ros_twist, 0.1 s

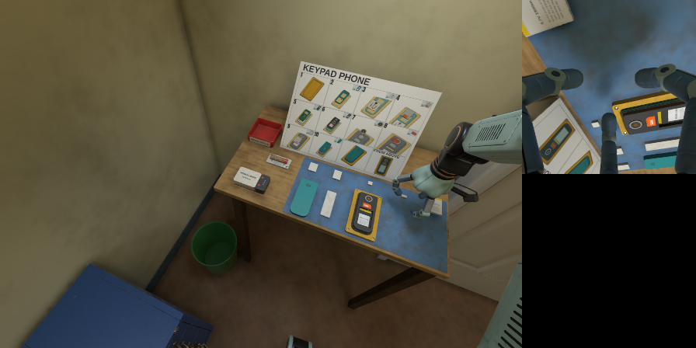R 527 -58 61, 1 1 -100, -65 76 0, 58, tips 0 -37 139, 32 19 139, -32 19 139. Base. Camera 41 235 693, 54 20 -82, 35 -94 0

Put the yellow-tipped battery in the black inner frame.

twist: {linear: {x: 0.062, y: -0.184, z: -0.003}, angular: {x: -0.02, y: -0.01, z: -0.45}}
gripper: {position: 0.059}
thumb: {thumb_x: 0.000, thumb_y: 0.000, thumb_z: 0.000}
index: {index_x: 0.000, index_y: 0.000, index_z: 0.000}
middle: {middle_x: 0.000, middle_y: 0.000, middle_z: 0.000}
cmd_vel: {linear: {x: 0.000, y: 0.000}, angular: {z: 0.00}}
